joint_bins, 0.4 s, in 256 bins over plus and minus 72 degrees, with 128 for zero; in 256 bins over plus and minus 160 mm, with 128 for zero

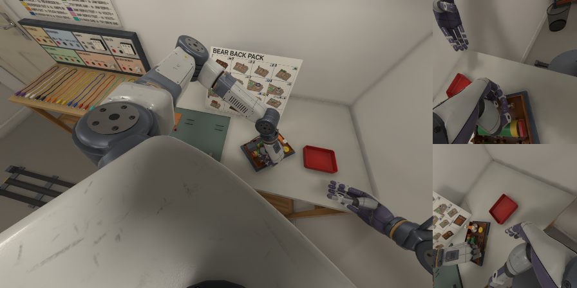R joints 46 69 -69 120 -98 35 -92, 442 -135 147, -18 89 -41, 79 -11 -60, 96, tips 15 -12 123, 21 106 124, 4 106 125, -13 107 122, -28 104 102. L joints 78 40 -111 108 79 -41 -18, 427 93 26, 0 19 -98, -7 98 19, 0, tips 17 -39 105, 20 -49 106, 7 -44 65, -10 -42 58, -22 -41 52. Torso joints 756. Base. Head 47 60. Camera 93 49 631, 34 36 -87, 74 -68 0

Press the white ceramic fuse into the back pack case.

128 128 128 129 127 128 129 255 128 128 128 128 128 128 128 128 128 128 128 128 128 128 128 131 130 129 132 129 125 129 0 127 139 131 126 116 131 128 128 132 128 130 132 129 129 131 128 128 128 128 128 128
